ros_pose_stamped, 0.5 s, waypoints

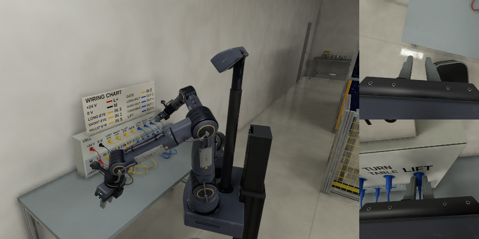R 568 -612 195, 67 -25 -70, -35 -94 0, 12. L 405 409 255, 37 -8 -93, -21 -98 0, 26. Base. Camera -49 1029 890, 24 -90 -37, -96 -27 2
right_pose: {position: {x: 0.5680, y: -0.6125, z: 0.1948}, orientation: {x: 0.908, y: -0.164, z: 0.379, w: 0.067}}
right_gripper: {position: 0.0115}
left_pose: {position: {x: 0.4050, y: 0.4094, z: 0.2548}, orientation: {x: 0.976, y: -0.104, z: 0.191, w: 0.020}}
left_gripper: {position: 0.0262}
base: {forward: 0.0000, left: 0.0000, turn_left: 0.000}

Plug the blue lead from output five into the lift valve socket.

right_pose: {position: {x: 0.5695, y: -0.6130, z: 0.1943}, orientation: {x: 0.904, y: -0.161, z: 0.390, w: 0.072}}
right_gripper: {position: 0.0256}
left_pose: {position: {x: 0.4069, y: 0.4083, z: 0.2545}, orientation: {x: 0.976, y: -0.104, z: 0.190, w: 0.019}}
base: {forward: 0.0005, left: -0.0003, turn_left: 0.001}
